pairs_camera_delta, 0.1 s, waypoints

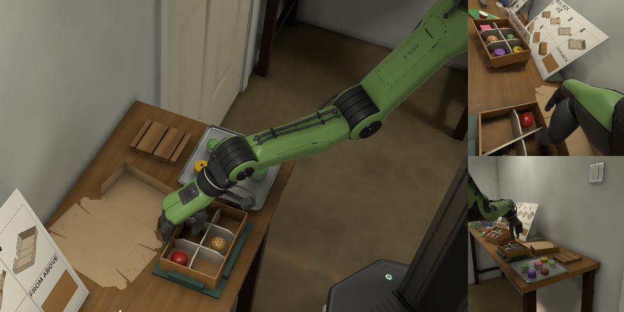R -108 160 1436, -10 62 78, -93 22 -30, 27, tips 15 18 125, 15 76 126, 6 43 74, -10 40 66. Base. Camera 2074, 8 -66 -75

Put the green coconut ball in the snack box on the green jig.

position x=+8 y=-41 z=+27 rotation rx=+0.1 ry=+4.0 rz=+4.6 grip=+1 thumb thumb_x=+0 thumb_y=-1 thumb_z=+0 index index_x=+0 index_y=+0 index_z=+0 middle middle_x=+0 middle_y=+0 middle_z=+1 ring ring_x=+0 ring_y=+0 ring_z=+0 | base forward=+0 left=+0 turn_left=+0.0
